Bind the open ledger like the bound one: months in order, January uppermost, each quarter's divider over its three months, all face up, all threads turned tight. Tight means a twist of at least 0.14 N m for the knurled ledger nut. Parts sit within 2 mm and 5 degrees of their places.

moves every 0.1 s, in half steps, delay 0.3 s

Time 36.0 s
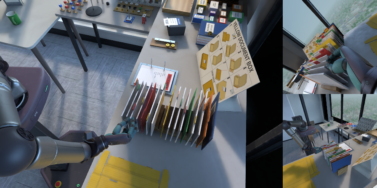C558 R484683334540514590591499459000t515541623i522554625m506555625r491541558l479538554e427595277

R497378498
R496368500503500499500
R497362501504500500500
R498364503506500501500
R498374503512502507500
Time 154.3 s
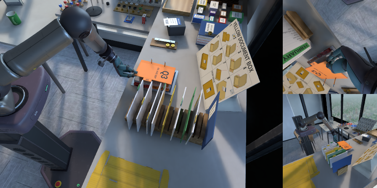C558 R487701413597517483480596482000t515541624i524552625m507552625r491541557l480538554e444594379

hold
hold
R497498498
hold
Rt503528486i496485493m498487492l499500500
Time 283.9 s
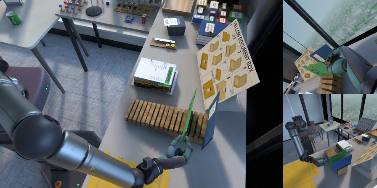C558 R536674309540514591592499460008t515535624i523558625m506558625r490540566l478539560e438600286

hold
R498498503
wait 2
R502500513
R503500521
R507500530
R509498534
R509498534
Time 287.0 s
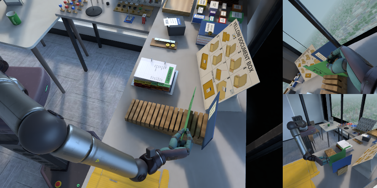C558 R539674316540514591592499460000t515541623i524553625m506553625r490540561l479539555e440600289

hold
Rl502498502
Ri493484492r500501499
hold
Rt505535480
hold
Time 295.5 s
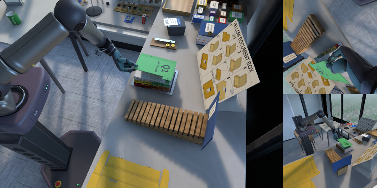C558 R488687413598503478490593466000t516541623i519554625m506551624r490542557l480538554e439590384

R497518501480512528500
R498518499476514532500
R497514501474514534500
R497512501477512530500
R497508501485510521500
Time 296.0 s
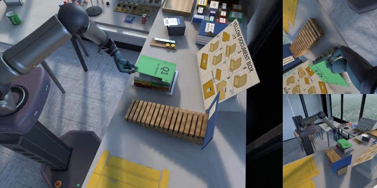C558 R488691413596509474481590461000t516541623i519554625m506550624r490542557l480538554e440595385

R497504498491506511500
hold
hold
Rl499500500
hold
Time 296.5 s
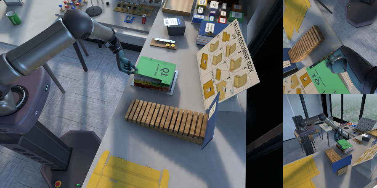C558 R488694413591522465462578451000t517542623i518556626m506550623r490542557l480538554e442601386

R497498498500500500500t502526487i501485494m499488493
Rt500509496i500495498m500496497l501500500
R495496497t500499500i500501500m500501500l501500500
R488492500t500497500i499503500m500503500
R479490503t500496500i499504500m500504500
R465490511t499494500i502506499m500509500r500499504l500501503
R456494515t498494501i504504500m500507501
R462496512i503501500r500499507l500500502
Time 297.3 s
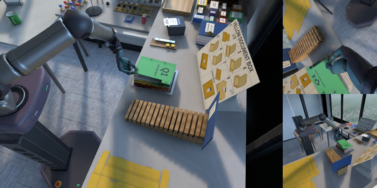C558 R487694413591522464461578451002t518539623i518559626m506553624r490542557l479538554e442601386

Ri503498500l501500502
Ri502498500m500501501r500500504
hold
R497498498l500501501
hold
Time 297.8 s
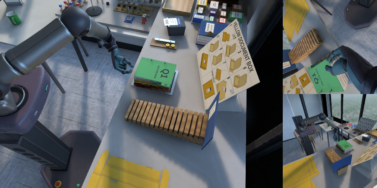C558 R481693416591522464462578451013t516533624i522562625m506560625r490540564l479538557e440600388

R498494499500498500500l500501501
R505472496501490498500t500506499i500497499m500497499
R514444490500480496500t499503500i500497500m500498500
R523410481501468494500t500507498i500496499m500496499l500500499
R532388475501456491500t500498500i500501500m501500500l500499500
R538374465500448488500t500498500i500501500l500500501
R545372455500442486500t500497501l500500501
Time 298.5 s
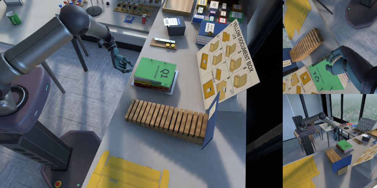C558 R481691416592522467463578450009t515535624i523559625m506560625r491541565l479539559e440596387

R549372443498440485500
R554376432497440482500
R557382420497442479500
R560390408495444478500
R563400398491446476500
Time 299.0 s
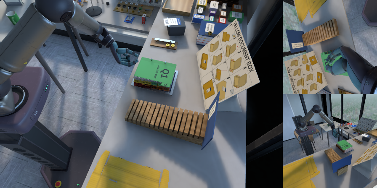C558 R491666410599514503490580441009t515535624i523559625m507559625r491541566l479539560e435571371

R566410386491448473500
R567422377489450472500
R567434370488454474500
R567448365485456472500
R567458361483458471500
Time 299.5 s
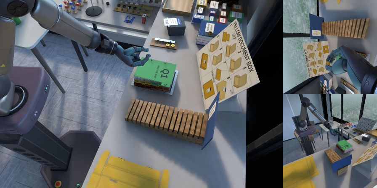C558 R504643394592499540526577441009t515535624i523559625m507559625r491541566l479539560e424552348

R567470358481460470500
R566478355478464470500
R566488352477466469500
R566496352474468470500
R564506351472470469500e520570392
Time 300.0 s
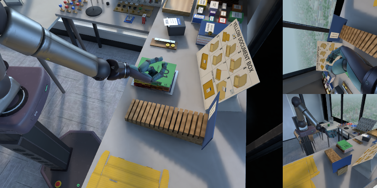C558 R518632368574488566557563447009t515535624i523559625m507559625r491541566l479539560e421550324

R563514353470474469500
R563524356466476472500
R562532357463478472500
R562542362459480475500
R560552368456484475500
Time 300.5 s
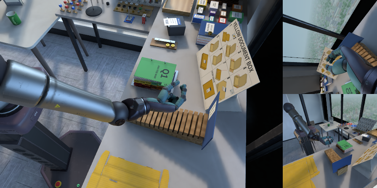C558 R530631342557487581577542452009t515535624i523559625m507559625r491541566l479539560e424562301

R561564375459486479500
R559574386462490481500
R557590404471492487500
R554602428479496492500
R549606460487498494500
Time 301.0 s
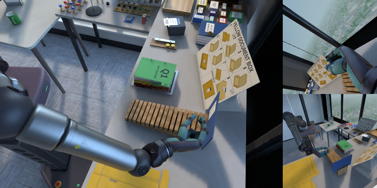C558 R544640311543503590590512457009t515535624i523559625m507559625r491541566l479539560e432581291

R539600486
R529580506
R518556516
R509530515
hold
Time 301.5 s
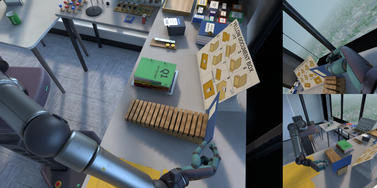C558 R555661297539513591592500460009t515535624i523559625m507559625r491541566l479539560e442607289

hold
hold
hold
hold
hold
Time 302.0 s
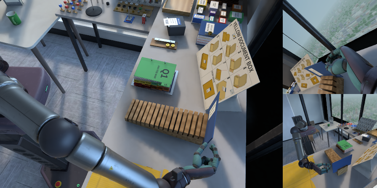C558 R557668299540513591592499460009t515535624i523559625m507559625r491541566l479539560e444614291

R496498502
hold
hold
R496498502
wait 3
R503500511
R506500520
R512500531
R511498535499500502500
R509498534
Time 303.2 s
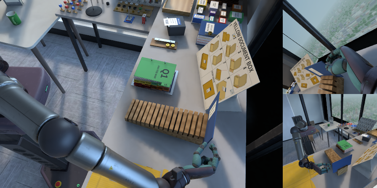C558 R557668300540513591591499460009t515535624i523559625m507559625r491541566l479539560e444614291

R508498529
R505498519
hold
hold
hold
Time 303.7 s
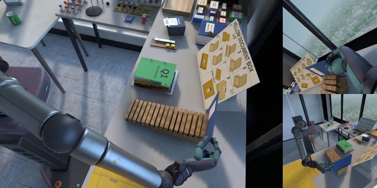C558 R560669306540514591592500460009t515535624i523559625m507559625r491541566l479539560e446613294

Rt500504500i500496500m499495500
hold
Rt500504500i500495500m500495500
R498498503i500495500
Rt500499500i500495500m500501500
Rt501514495i499495498m499493497r500500499l500500499
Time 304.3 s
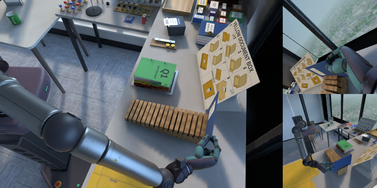C558 R560669307540514591592500460003t515537624i523556625m506556625r491541566l479539560e446613294

Rt503529487i497489494m499487493r500500497l501500497
R497498501t505539478i496484491m499482489
Ri496483491r499500497l501501497
Ri497481491m498482489r499500497l501500497
Rt507536480l500500498
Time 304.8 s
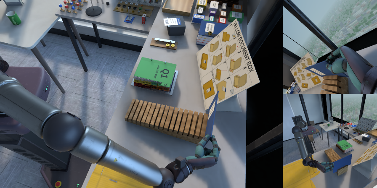C558 R560669307540514591592500460000t515539624i524553625m507554625r491541564l479539559e446613294

Rm499481489r500501497l500500498
hold
R497496501i494483491m498482489r500501497l500501498
hold
hold
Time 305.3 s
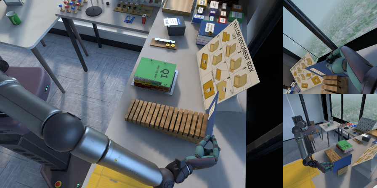C558 R560669307540514591591500460000t516540624i525552625m506553625r490541560l479539555e446613294

Rr500501499l500501498
Rr500501499l502498502
hold
hold
hold
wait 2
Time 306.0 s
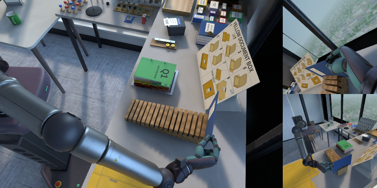C558 R560668307540514591591500460000t516540624i525552625m507553625r490542557l479539554e446613294

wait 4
R494492494
R493484489
R492464483
R490444482e489464488
R492420486e485446491
R494396491
R497378498
R497366501
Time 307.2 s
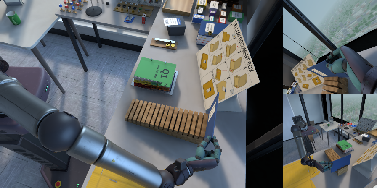C558 R559663305540514591591500460000t516540624i525552625m507553625r490542557l480538554e445610293

R496360502503500499500
R493360507504500500500
R487366518511502505500
R478378531518506509500e461408521
R468402548529510513500
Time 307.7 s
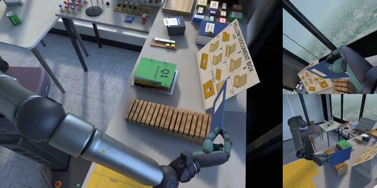C558 R559641304540514591591500460000t516540624i525552625m507553625r490542557l480538554e441593294

R459430562536514518500
R452460574540514520500
R449482582540516523500
R446498587540516523500
R444508590540518523500
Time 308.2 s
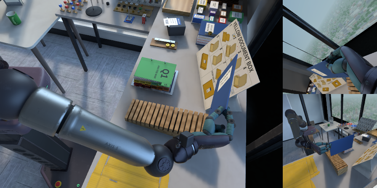C558 R555617312545502589588514455000t516540624i525552625m507553625r490542557l480538554e433574298

R441516591539518524500
R440522592539518524500
R440526592537520523500
R439530594536520525500
R438534593536522525500
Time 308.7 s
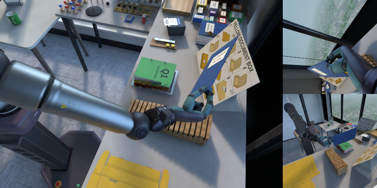C558 R545617329557486581578541453000t516540624i525552625m507553625r490542557l480538554e425562304

R437538595536524525500
R434540598536524525500
R434544598536526525500
R432546599535526524500
R431550601535528524500e507486587
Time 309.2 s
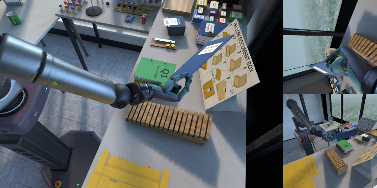C558 R534623347571478567562565456000t516540624i525552625m507553624r490542557l480538554e421554313

R430554602533530523500e510492591
R428556606533532523500e514502591
R426560607531532522500
R425564606530534521500
R425570606528534520500
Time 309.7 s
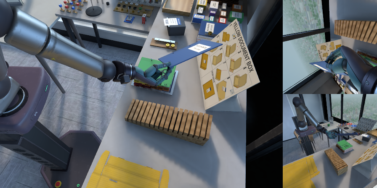C558 R523632365584477549544582463000t516540624i525552625m507553624r490542557l480538554e422551329

R424574604526536519500
R423576601526536516500
R423580598524536515500
R425584595521536511500
R425588590521538508500
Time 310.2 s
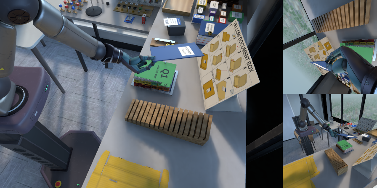C558 R508647389596483521523594474000t515539624i525552624m507553624r490542557l480538554e428555346

R427594584517536506500
R430596574517534503500
R440588559513530501500
R449574544510524499500
R467548527
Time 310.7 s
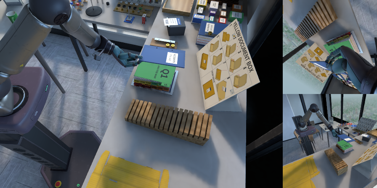C558 R495663405599488497511598483000t515539624i525551624m507553624r490542557l480538554e437570365

R481526512
R492508502503502499500
hold
hold
hold
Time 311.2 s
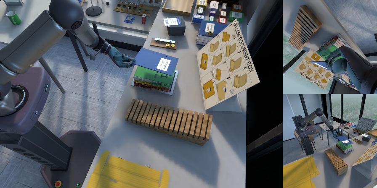C558 R486677414598489481508599488000t515539624i525551624m507553624r490542557l480538554e440584378

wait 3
R499496494
hold
hold
R499498497
hold
hold
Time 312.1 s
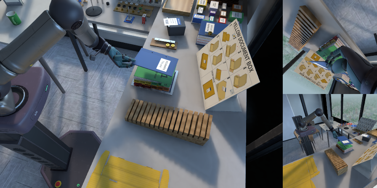C558 R486677413598490481508599489000t515539624i525551624m507553624r490542557l480538554e440584378

R499510497499498497500
R500522496500494496500
R503534495500492496500
R503538495502492497500
R502536497501494498500
R499528497501496498500
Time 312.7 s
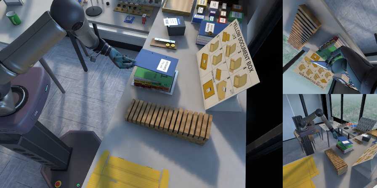C558 R486680413598489482509599489000t515539624i525551624m507553624r490542557l480538554e440585379

R497518498
hold
hold
hold
hold
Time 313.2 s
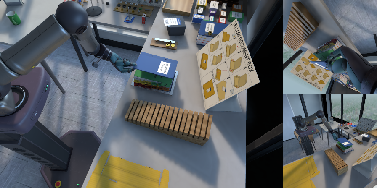C558 R487686413598488485511599489000t515539624i525551624m507553624r490542557l480538554e442590380

R498500499
R497502498
R497508498
R498512496
R499514497500498500500
R499514497501500503500
R498512499496502510500
